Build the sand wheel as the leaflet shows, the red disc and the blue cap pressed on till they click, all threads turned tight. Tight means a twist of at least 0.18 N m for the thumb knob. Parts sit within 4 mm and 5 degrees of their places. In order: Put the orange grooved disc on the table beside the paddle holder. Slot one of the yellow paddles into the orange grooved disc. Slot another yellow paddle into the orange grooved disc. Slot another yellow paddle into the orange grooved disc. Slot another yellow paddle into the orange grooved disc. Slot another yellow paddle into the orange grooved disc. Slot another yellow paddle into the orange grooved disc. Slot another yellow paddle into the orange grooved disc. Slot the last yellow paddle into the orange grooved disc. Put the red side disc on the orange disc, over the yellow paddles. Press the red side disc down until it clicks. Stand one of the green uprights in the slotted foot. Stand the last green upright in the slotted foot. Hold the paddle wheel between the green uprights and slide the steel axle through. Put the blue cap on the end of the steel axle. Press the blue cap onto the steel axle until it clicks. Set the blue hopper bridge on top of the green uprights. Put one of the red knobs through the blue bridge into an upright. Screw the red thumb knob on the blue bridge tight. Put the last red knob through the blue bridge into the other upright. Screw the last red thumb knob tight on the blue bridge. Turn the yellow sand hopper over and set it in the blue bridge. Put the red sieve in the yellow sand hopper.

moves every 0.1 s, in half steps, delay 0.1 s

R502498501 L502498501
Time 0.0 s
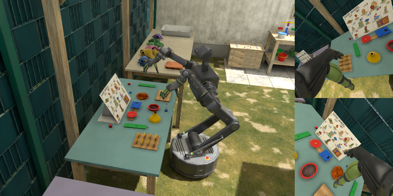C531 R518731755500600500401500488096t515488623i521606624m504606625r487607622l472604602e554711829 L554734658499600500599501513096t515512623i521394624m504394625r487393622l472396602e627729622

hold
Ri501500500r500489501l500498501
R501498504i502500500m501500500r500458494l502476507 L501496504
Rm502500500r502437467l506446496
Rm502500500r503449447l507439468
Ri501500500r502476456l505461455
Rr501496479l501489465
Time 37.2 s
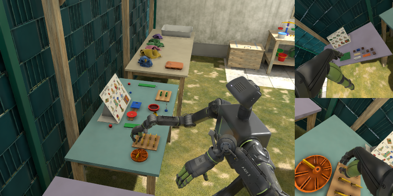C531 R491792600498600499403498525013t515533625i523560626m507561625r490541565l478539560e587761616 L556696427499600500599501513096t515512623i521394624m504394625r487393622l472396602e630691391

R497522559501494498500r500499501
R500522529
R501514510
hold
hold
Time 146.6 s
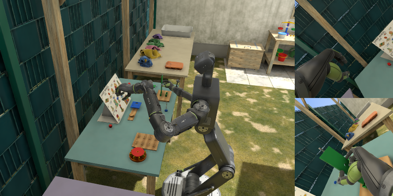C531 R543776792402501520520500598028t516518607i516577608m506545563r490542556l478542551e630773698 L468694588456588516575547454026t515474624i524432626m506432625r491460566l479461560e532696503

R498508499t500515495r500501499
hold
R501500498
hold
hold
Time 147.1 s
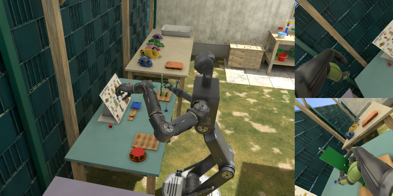C531 R542777792402500519519500598028t516518607i516577608m506545563r490543556l478542551e628774697 L468694588456588516575547454026t515474624i524432626m506432625r491460566l479461560e532696503

R502500499
R501502498
R501504498
R502506499501500502500
R502508499
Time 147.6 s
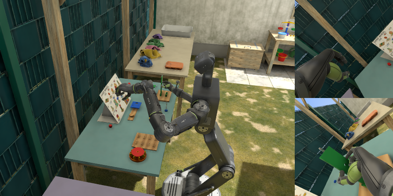C531 R543778792402500520520500598028t516518607i516577608m506545563r490543556l478542551e627775696 L468694587456588516575547454026t515474624i524432626m506432625r491460566l479461560e532696503

hold
R501500498
hold
hold
hold
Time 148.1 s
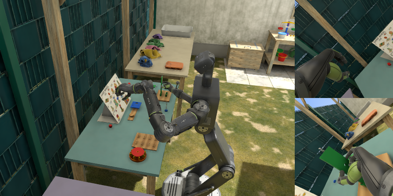C531 R543780792402499520520500598028t516518607i516577608m506545563r490543556l478542551e625776695 L468694588456588516575547454026t515474624i524432626m506432625r491460566l479461560e532696503

R502504499
R502510499
R502516499
R502516499
R502512499
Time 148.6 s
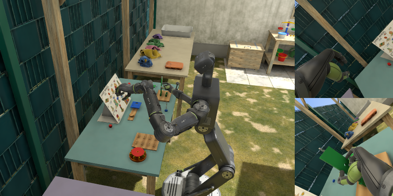C531 R543783792402499520520500598028t516518607i516577608m506545563r490543556l478542551e623777694 L468694587456588516575547454026t515474624i524432626m506432625r491460566l479461560e532696503

R501508498
hold
hold
hold
R502500499t499511497i502488497
R502498499t500504499i501496499
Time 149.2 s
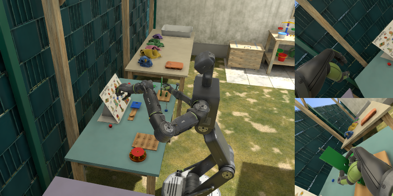C531 R543784792402499520520500598028t517518607i516578608m506545563r490543556l478542551e621777693 L468694587456588516575547454026t515474624i524432626m506432625r491460566l479461560e532696503

Rt500499500i500501502
Rt500497502i499503506
Rt499496503i499504508
Rt499497503
Rt499496504i500501500m500499503r500499502l500499501
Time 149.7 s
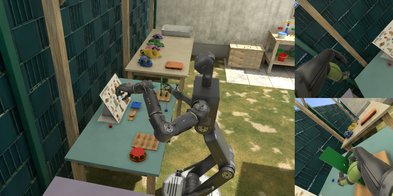C531 R542784792402499520520500598034t516514610i515582615m506545563r490543556l478542551e621777693 L468694587456588516575547454026t515474624i524432626m506432625r491460566l479461560e532696503

R504496499m500499506r500498506l501497503e504500501
R512496497m500500506r500499504l501498506e510500499
R521496494m500500506r500499503l500499504e518500497
R540490494502500499500m500500505r500499505l500500502e536496495
R555478498504500499500t500500499i500500499l500500502e549492497
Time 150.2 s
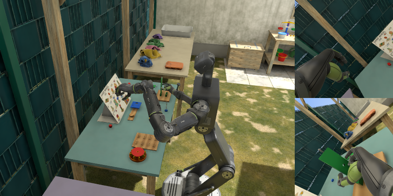C531 R546784791402499520520500598037t515511613i515582614m506544571r490541561l478540556e623777693 L468694587456588516575547454026t515474624i524432626m506432625r491460566l479461560e532696503

R556456516509500495500m500500502r500500504e551484513
R547436537514502492500m500500501e542476534
R530420558522502488500m500500501r500500501l500500502e525466555
R516412574527502486500r500500501e507460571
R509412578527502486500e495460574
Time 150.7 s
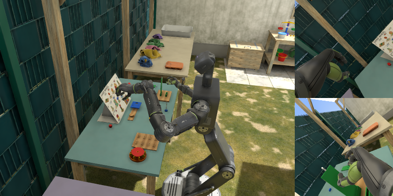C531 R557769801402504521520485597036t515511612i515582613m506544574r490540566l478540558e635772699 L468694587455588516575547454026t515474624i524432626m506432625r491460566l479461560e532696503

R507416573525502485500l501500501e488460565
R508434554518502489500l501499501e488468549
R505456534513500494500e490478532
R504478515e494490516
R503490503502502499500e499498504
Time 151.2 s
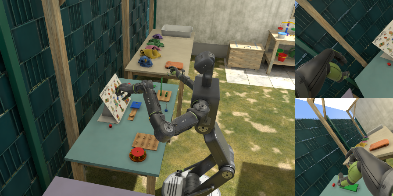C531 R559752816403509523518466592036t515511612i515582613m506544574r490540566l479539560e633762715 L468694588456588516575547454026t515474624i524432626m506432625r491460566l479461560e532696503

Re499502498
R501498496
hold
hold
hold
B500498500
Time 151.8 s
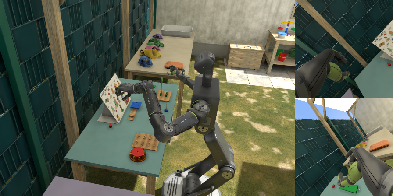C531 R559752817403509524519466592036t515511612i515582613m506544574r490540566l479539560e632762715 L468694588455588516575547454026t515474624i524432626m506432625r491460566l479461560e532696503

B500493500
B500485500
B500477500
B500470500
B500463499
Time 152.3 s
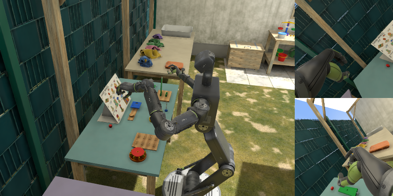C531 R560751823403509524519466592036t515511612i515582613m506544574r490540566l479539560e634762721 L469694594456588517575547454026t515474624i524432626m506432625r491460566l479461560e533696509

B500456499
B500451500
B500448500
B501444499
B501441499
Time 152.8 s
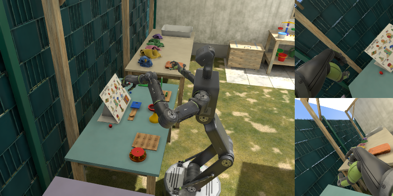C531 R567752849403509524519466592036t515511612i515582613m506544574r490540566l479539560e639762745 L475694620456588516575547454026t515474624i524432626m506432625r491460566l479461560e538696533

B500439500
B500438500
B500439499
B500440499
B500443499
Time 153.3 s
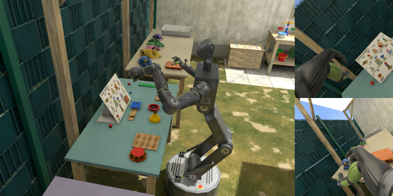C531 R574752882403509524520466592036t515511612i515582613m506544574r490540566l479539560e646762777 L482694654456588516575547453026t515474624i524432626m506432625r491460566l479461560e545696565

B500446499
B500451499
B500456500
B500462500
B500468500
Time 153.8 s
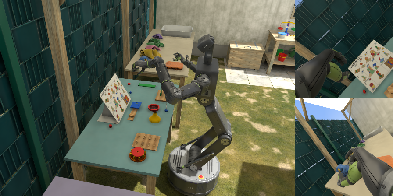C531 R581752909403509524520466592036t515511612i515582613m506544574r490540566l479539560e653762805 L488694681456588516575547453026t515474624i524432626m506432625r491460566l479461560e551696593

B500475500
B500483500
B500491500
hold
hold
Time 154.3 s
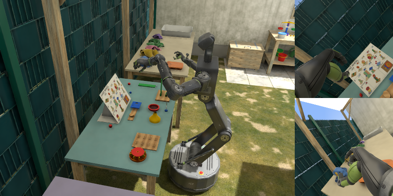C531 R583752919403509524520466592036t515511612i515582613m506544574r490540566l479539560e656762817 L490694691456588516575547453026t515474624i524432626m506432625r491460566l479461560e554696605

hold
hold
hold
hold
hold
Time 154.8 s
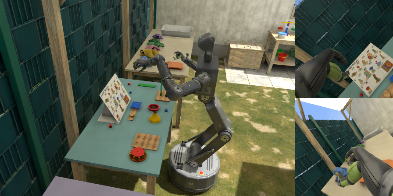C531 R583752918403509524520466592036t515511612i515582613m506544574r490540566l479539560e656762817 L490694690456588516575547453026t515474624i524432626m506432625r491460566l479461560e554696605

hold
hold
hold
R492498494500498500500
R478498489498494501500
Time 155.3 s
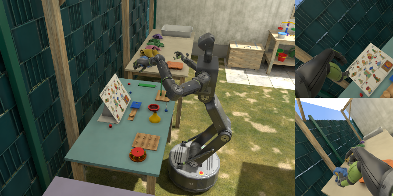C531 R583752918403509524520466592036t515511612i515582613m506544574r490540566l479539560e656762817 L490694690456588516575547453026t515474624i524432626m506432625r491460566l479461560e554696605

R462498481497488503500
R443498472497484503500
R428498461496480501500e475500507
R415498452494474500500e472500510
R401498442492470500500e468498513
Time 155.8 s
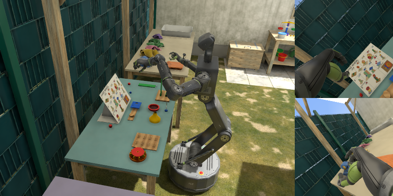C531 R568752911401509510507469595036t515511612i515582613m506544574r490540566l479539560e652762818 L490694690456588516575547453026t515474624i524432626m506432625r491460566l479461560e554696605

R393496431492468500500e465494516
R388494420491464498500e461490517
R387496410490460494500e459490517
R386498400489458490500e455488518
R389500393489458489500e454484521
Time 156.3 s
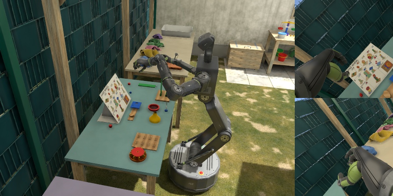C531 R537752889404510475473478594036t515511612i515582613m506544574r490540566l479539560e642760822 L490694690456588516575547453026t515474624i524432626m506432625r491460566l479461560e554696605

R393502388490458484500e452478521
R403506385490458478500e452476521
R416508386491460473500e452472521
R428516387492464469500e454470521
R441520396495468466500
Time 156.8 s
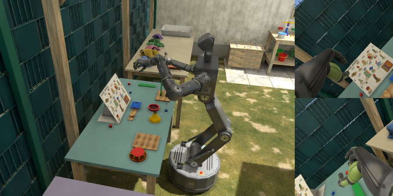C531 R510755857424522439437496578036t515511612i515582613m506544574r490540566l479539560e629755827 L490694690456588516575547453026t515474624i524432626m506432625r491460566l479461560e554696605

R454526407498474461500
R466532420501480458500
R479536435505486457500e462458519
R490538453507492457500e466454519
R499538473511498456500e467454517
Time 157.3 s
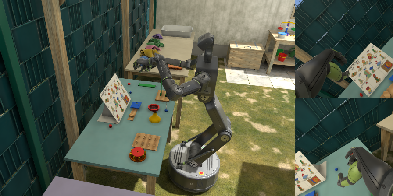C531 R501765834450546427427522564036t515511612i515582613m506544574r490540566l479539560e617745832 L490694690456588516575547453026t515474624i524432626m506432625r491460566l479461560e554696605

R507540488513504457500e471458514
R514536505516510458500e475456513
R519532518519514462500e478460510
R525526533522518465500e482462509
R527522538523520469500e486466508
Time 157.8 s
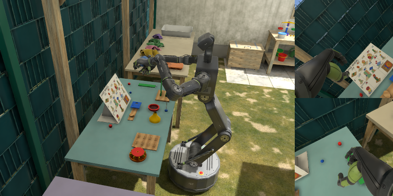C531 R504777835468572438444538574036t515511612i515582613m506544574r490540566l479539560e611733836 L490694690456588517575547453026t515474624i524432626m506432625r491460566l479461560e554696605

R529514546522522473500e490464509
R530508550521522478500e492466508
R528502550522522482500e493470506
R528500549521522484500e493476504
R525498545520520489500e495480503
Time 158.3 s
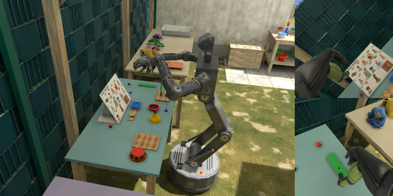C531 R512781850475588461470531590036t515511612i515582613m506544574r490540566l479539560e609724839 L490694690456588516575547453026t515474624i524432626m506432625r491460566l479461560e554696605

R523496539516516491500e497484503
R521494532514514492500e496486501
R517492526511512495500e494488502
R511494520508508498500e496492501
R509496510506504498500
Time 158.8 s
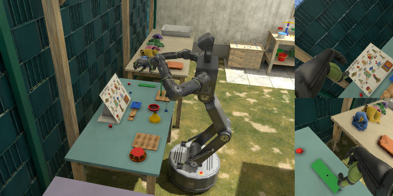C531 R517781860477594476485521597036t515511612i515582613m506544574r490540566l479539560e609719840 L490694690456588517575547453026t515474624i524432626m506432625r491460566l479461560e554696605

hold
hold
hold
R499510488503506495500
R495526474506512490500
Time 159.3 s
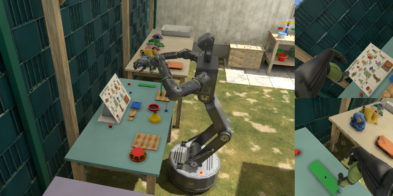C531 R517781861478595479487519597036t515511612i515582613m506544574r490540566l479539560e609719840 L490694690456588517575547453026t515474624i524432626m506432625r491460566l479461560e554696605

R491546457510518485500
R487560445515524479500
R484568440519528476500
R484566442517528477500
R490550453514522482500
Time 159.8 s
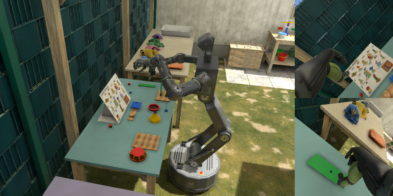C531 R514796849492599493510507599036t515511612i515582613m506544574r490540566l479539560e593726831 L490694690456588516575547453026t515474624i524432626m506432625r491460566l479461560e554696605

R496532470509514487500
R500514485505506495500
hold
R504498501500500500500
hold
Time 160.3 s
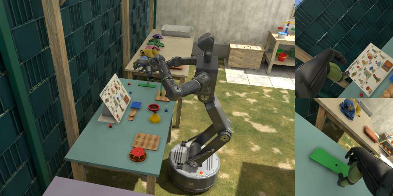C531 R513803843499600500519501598036t515511612i515582613m506544574r490540566l479539560e583731820 L490694690456588517575547453026t515474624i524432626m506432625r491460566l479461560e554696605

R502498499
hold
R502502499
R502508499
R502518499502500499500
R502528499
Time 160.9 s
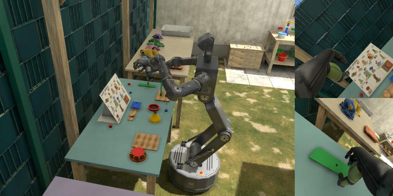C531 R513804843499600499519501598036t515511612i515582613m506544574r490540566l479539560e583732819 L490694690456588517575547453026t515474624i524432626m506432625r491460566l479461560e554696605

R502532499502500499500
R502530499
R501524498
R502518499
R502512499
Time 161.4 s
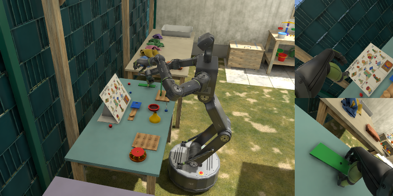C531 R513812844500600501519499598036t515511612i515582613m506544574r490540566l479539560e580736814 L490694690456588517575547453026t515474624i524432626m506432625r491460566l479461560e554696605

R504512501
R504512501
hold
R504512501t502505496i501494495
hold
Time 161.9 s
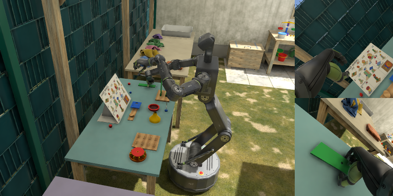C531 R513813843500600501519499598036t514512611i515583613m506544574r490540566l479539560e580736813 L490694689456588517575547453026t515474624i524432626m506432625r491460566l479461560e554696605

R505510503502500499500
Rt501500500i499500500
Rt500504500i500495500m500500499r500500498l500500498
Rt500510499i501490498m500500497r500500497
Rt501514498i502486497l501500497
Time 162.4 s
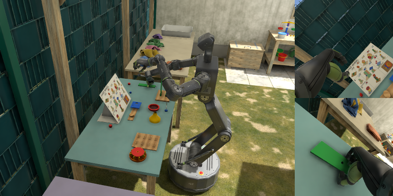C531 R513814843500600501519499598030t516516607i516578608m506544574r490540566l479539560e580737813 L490694690456588517575547453026t515474624i524432626m506432625r491460566l479461560e554696605

Rm500500497r500500497l501501497
Rt502516496i503485495m500500497r500500497
Rm500500497r500500497l501500498
Rm500500497r500500497l500500498
Rm500500497l500500498
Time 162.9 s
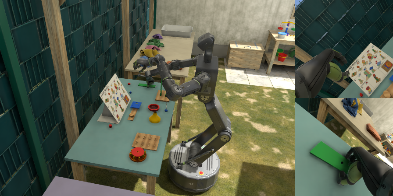C531 R513814843500600501519499598028t516518607i517577608m506544569r490540561l479539555e580737813 L490694690456588517575547453026t515474624i524432626m506432625r491460566l479461560e554696605

Rm500500497r500501497l500500498
hold
Rm500500497l500501498
R504500501
R504496501m500501498r500501499
R502488501498500501500e500488508
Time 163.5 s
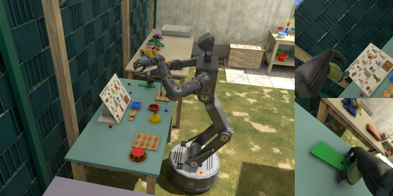C531 R513814843500600501519499598027t516518607i517577608m506544564r490541557l479540552e580737813 L490694690456588517575547453026t515474624i524432626m506432625r491460566l479461560e554696605

R502478501
R502462501498500501500r499501499l500501499
R504450499498500501500
R502448499
R502460499
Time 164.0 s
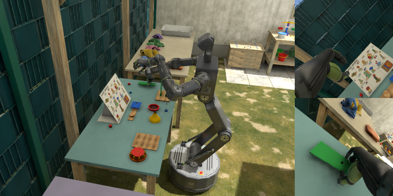C531 R513807844500600500519500598028t516518607i517577608m506545563r490542556l478541551e582733818 L490694690456588517575547453026t515474624i524432626m506432625r491460566l479461560e554696605

R502476499
R502488499
hold
hold
R507482504496496501500
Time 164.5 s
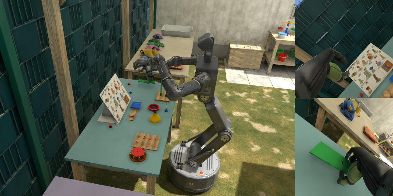C531 R513802844500600500519501598028t516518607i517577608m506545563r490542556l478542551e583730820 L490694690456588517575547453026t515474624i524432626m506432625r491460566l479461560e554696605

R513464511490492503500
R520440521482488503500
R526422528476484502500
R530406533472480503500e556448553
R534400534468478504500
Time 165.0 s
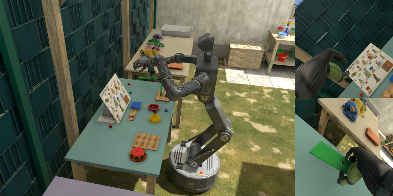C531 R517790847499599488510513599028t516518607i517577608m506545563r490542556l478542551e591724830 L490694690456588517575547453026t515474624i524432626m506432625r491460566l479461560e554696605

R532396535466478505500
R532398535468478502500
R530404533469478502500
R528414528474480503500
R522434519480486503500
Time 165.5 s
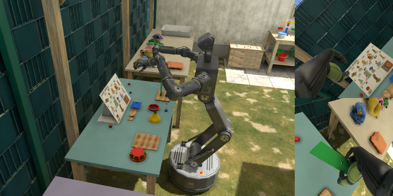C531 R525763856501591459489541591028t516518607i517577608m506545563r490542556l478542551e604712840 L490694690456588517575547453026t515474624i524432626m506432625r491460566l479461560e554696605

R514456513488490501500
R507478504494496500500
hold
hold
hold
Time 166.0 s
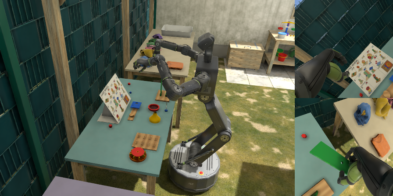C531 R528753859503586449482550584028t516518607i517577608m506545563r490542556l478542551e605709840 L490694690456588516575547453026t515474624i524432626m506432625r491460566l479461560e554696605

B500499499
B499493494
B498481485
B496467474
B494457466
